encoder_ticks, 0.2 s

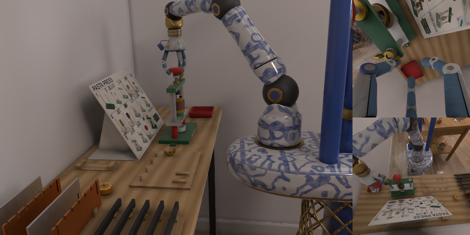R joints 25 30 -25 69 13 83 12, 451 -342 1041, 0 0 -100, 48 -88 0, 49, tips 0 -33 147, 28 16 146, -27 16 146. Torso joints 461. Base. Camera 206 1109 1273, 17 -94 -29, -99 -16 -5
2336,2393,1758,2834,2191,2992,2189,49,0,-33,147,28,16,146,-27,16,146,461,0,0,2048

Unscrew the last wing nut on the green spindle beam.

2301,2373,1760,2866,2183,2977,2224,47,0,-30,147,27,16,146,-27,16,146,461,0,0,2048
